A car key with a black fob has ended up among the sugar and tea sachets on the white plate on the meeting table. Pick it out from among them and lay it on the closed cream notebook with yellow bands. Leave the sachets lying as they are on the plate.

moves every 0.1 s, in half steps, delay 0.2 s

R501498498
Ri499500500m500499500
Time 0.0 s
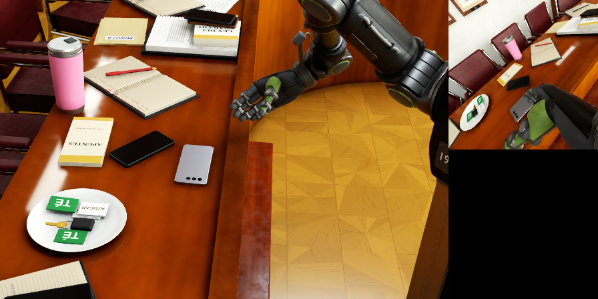C534 R520687566441545433448542574084t516498613i525600610m507602614r489602610l471598591e549604525

Ri497500500m499483499r499492502l500498501
Ri494500500m499459487r498467499l501481506
Rm499452466r499446480l502457498
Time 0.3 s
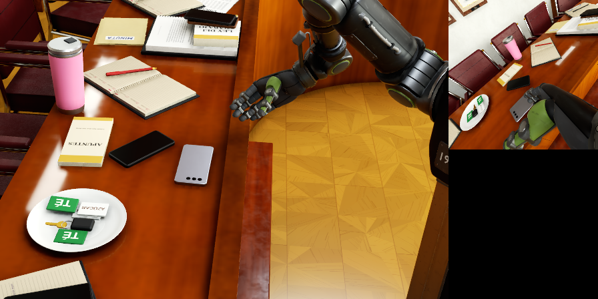C534 R520687566441545433448543574084t516498613i524600610m506598614r488600611l471597591e549604525

Ri495500499m500467462r500454457l503450477
Ri498500500m500486472r501477456l503465464
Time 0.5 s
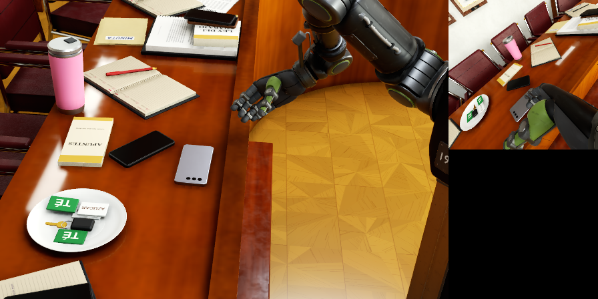C534 R520687566441545433448543574073t516498613i521600610m506574609r487581612l471587595e549604525

Ri498500500r501497471l501487469
Ri499500500m501498494r500501489
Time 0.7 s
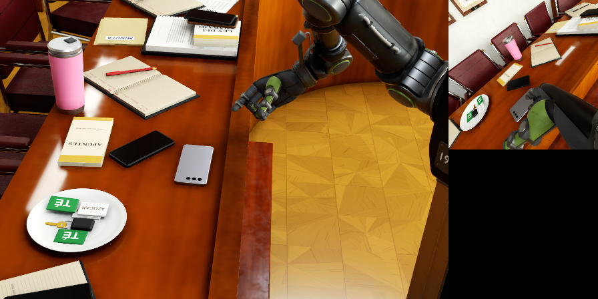C534 R520687566441545433448543574061t516498613i518600609m506551578r488545575l474545575e549604525

Rm501499495r500500496l500500494
R491500492503498505500t500506500i499495502
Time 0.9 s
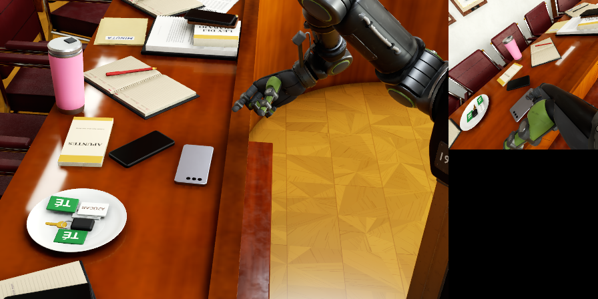C534 R520687566441545433448543574061t516498613i518600609m506550575r488546566l474544562e549604525

R477502483508494515500t500512500i499490503m500500498
R456504468518490525500i499490503
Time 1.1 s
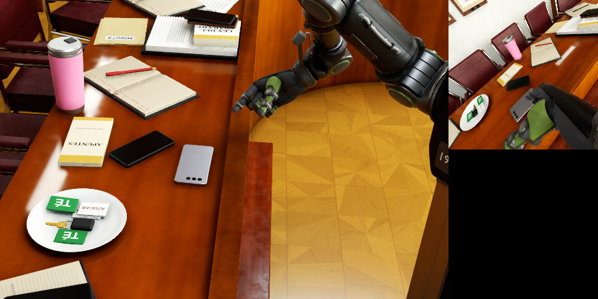C534 R519687565441544433447542574059t516499613i517599609m506550571r488546564l474543559e549604526

R437506457526486535500t500510500i500491502
R419510444534484537500t500504500i500497501
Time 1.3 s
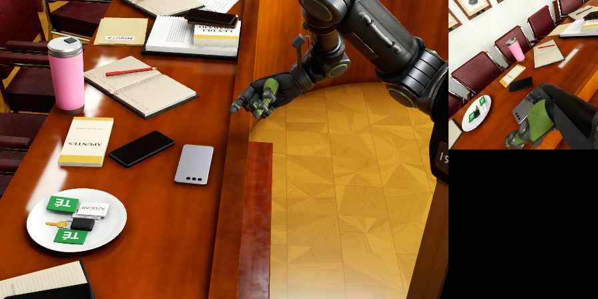C534 R516688563440543433442534574047t516507614i516592611m506550571r488546564l474543558e549604527

R402512436540486536500t501517498i501487501m500500498r500500498l500501498
R390512425542490525500t500502500i500499500m500501500r501500500l500501500
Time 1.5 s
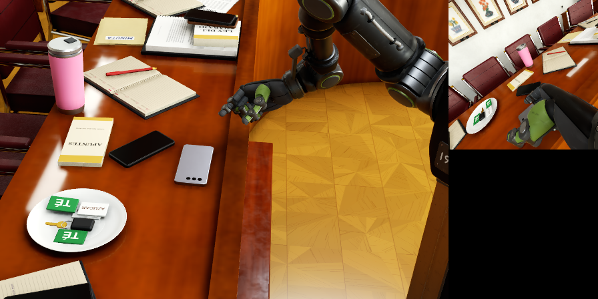C534 R508689558438543434435518574041t516511614i517587612m506550571r488546564l474543558e548604528

R386512422542496509500t500507500i500491501m500500499r500500499l500500499
R383510419540500490500t499494500i499505499m500500501r500500501l500500501
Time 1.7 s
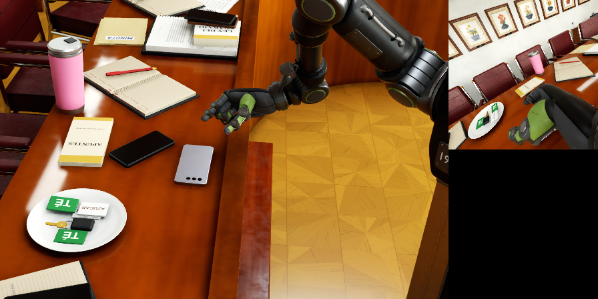C534 R498690552436545438431502572031t517519613i517582613m506550569r488546562l474544557e547605526

R381512420536504473500t500496500
R381512420531502458500
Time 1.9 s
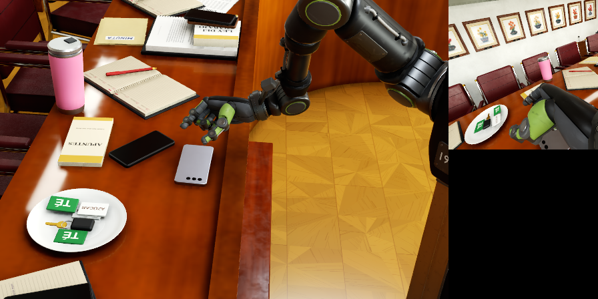C534 R486692545437554444431493572032t516518613i517582613m506550570r488546563l474544557e549605519

R387516423524500447500
R390514428518492445500
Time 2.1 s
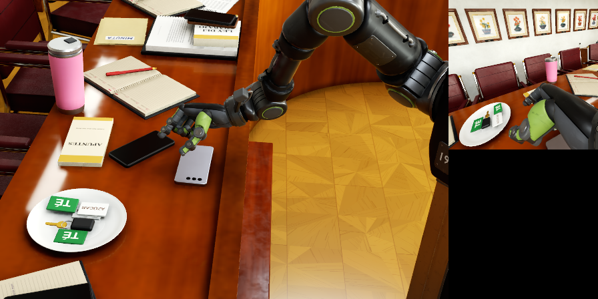C534 R478693540441563450431493572036t516515613i517583613m506550570r488546563l474544558e550605515

R398514437514484449500
R402512446511472459500
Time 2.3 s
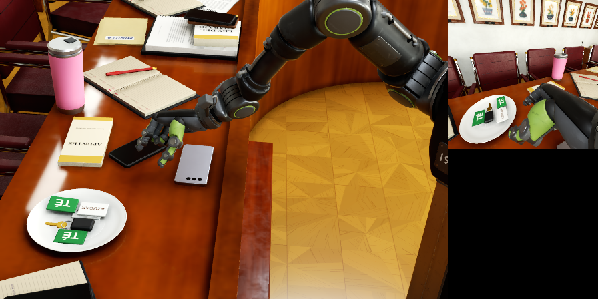C534 R465696530459579454429504570036t516514613i517583613m506550570r488546563l474544558e551604515

R408514448508458472500
R418514454505448488500
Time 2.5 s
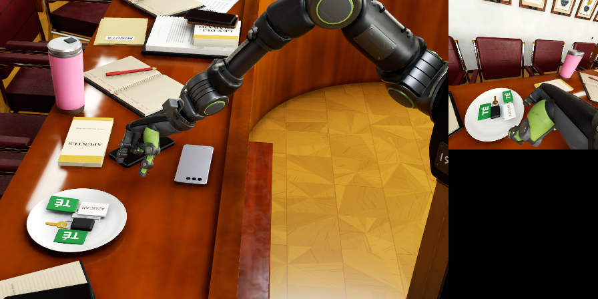C534 R455698524475585454424513564037t516514613i517583613m506550570r488546563l474544558e546607530

R433514464502442501500
R448512475501444511500
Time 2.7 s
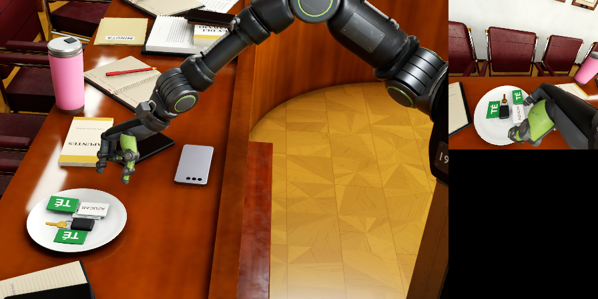C534 R447700519488587452416517551037t516514613i517583613m506550570r488546563l474544558e541617544

R460512485500448518500
R472510490499454520500
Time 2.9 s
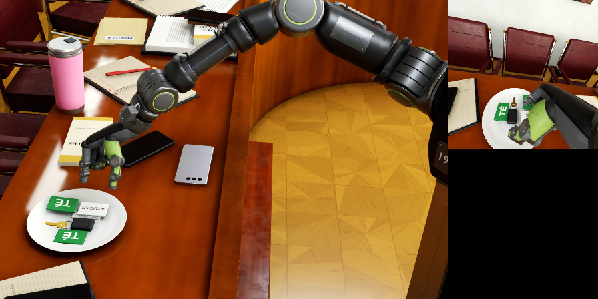C534 R443701516494587451409516538037t516514613i517583613m506550570r488546563l474544558e540623548

R480510493500464518500
R485508493500472516500
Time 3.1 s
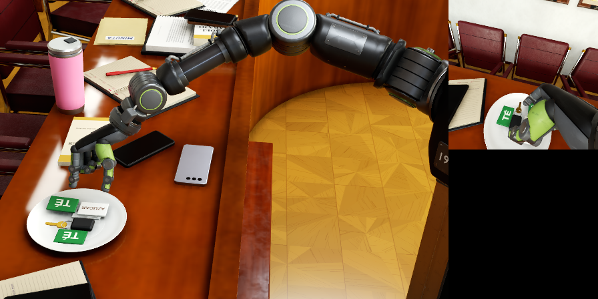C534 R439702515498587450402509519037t516514613i517583613m506550570r488546563l474544558e537636552

R486508491499484510500
R489508491500490506500
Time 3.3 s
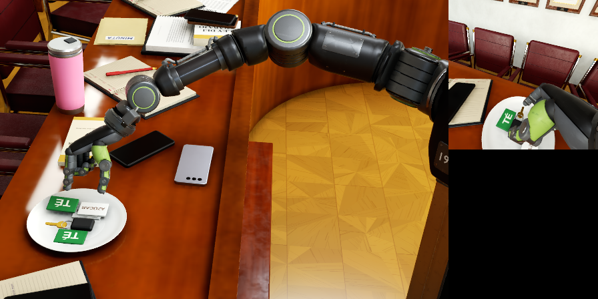C534 R437703514498587450400504509037t516514613i517583613m506550570r488546563l474544558e536641551

R494506492
hold
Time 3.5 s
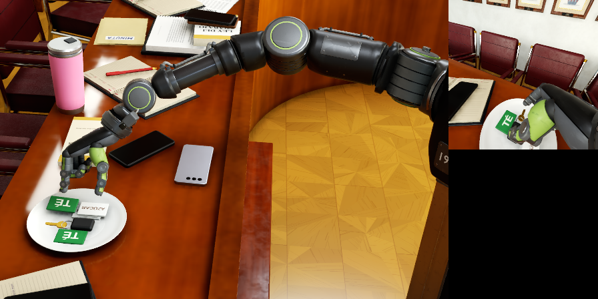C534 R436704514499587450400502506037t516514613i517583613m506550570r488546563l474544558e535643549

hold
hold
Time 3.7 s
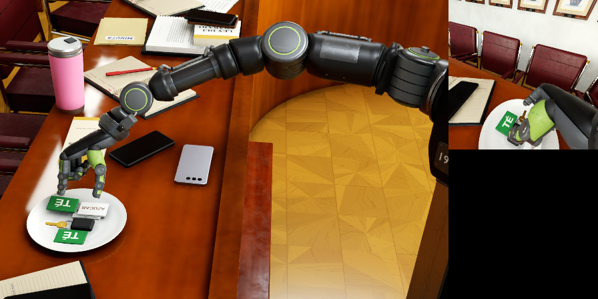C534 R435705513499587450400501505037t516514613i517583613m506550570r488546563l474544558e535644548

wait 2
R506496500
hold
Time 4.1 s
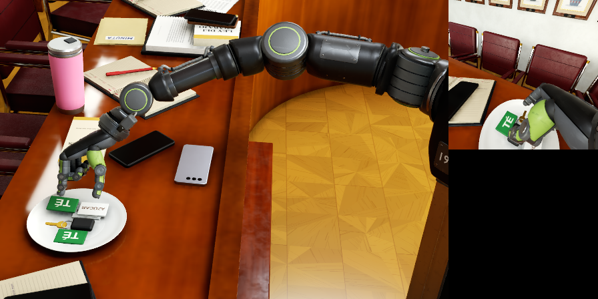C534 R435705513499587450400501505037t516514613i517583613m506550570r488546563l474544558e535644548

R506494500
hold
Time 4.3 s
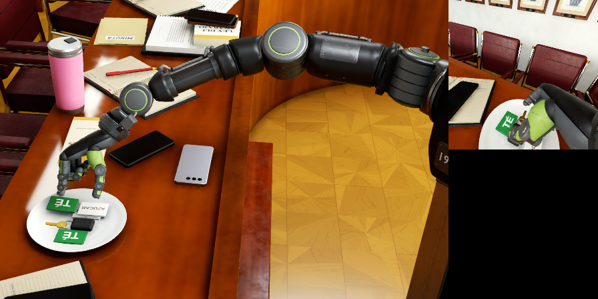C534 R435705513499587450400501505037t516514613i517583613m506550570r488546563l474544558e535643549

hold
hold
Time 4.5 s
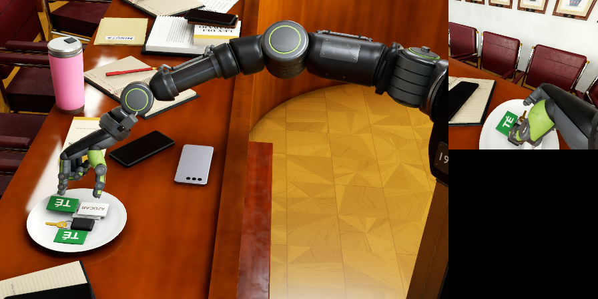C534 R436704513499587450400501505037t516514613i517583613m506550570r488546563l474544558e535643549

hold
R503502500
R503512500e500516500
R504530498e498530499
